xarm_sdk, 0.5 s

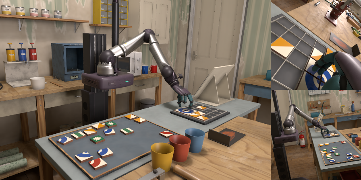R 523 243 900, 12 3 -99, 99 -2 12, 55, tips 15 12 124, 24 81 125, 6 82 125, -10 41 66, -22 39 59. Base. Camera 1239 -850 1311, -71 66 -24, 68 73 3
arm.set_servo_cartesian([523.1, 243.4, 899.7, 173.1, -1.7, 88.9])
arm.set_gripper_position(485)
arm.move_thumb(15.2, 11.8, 124.4)
arm.move_index(24.1, 81.4, 125.4)
arm.move_middle(6.0, 81.8, 125.0)
arm.move_ring(-9.7, 40.6, 65.8)
arm.move_little(-21.5, 39.4, 59.3)
base.move(0.0, 0.0, 0.0)

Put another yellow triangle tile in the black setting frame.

arm.set_servo_cartesian([502.8, 121.2, 922.6, 174.0, -1.4, 88.4])
arm.set_gripper_position(482)
arm.move_thumb(15.2, 12.1, 124.4)
arm.move_index(24.1, 80.7, 125.5)
arm.move_middle(6.0, 81.6, 124.9)
arm.move_little(-21.2, 39.3, 58.8)
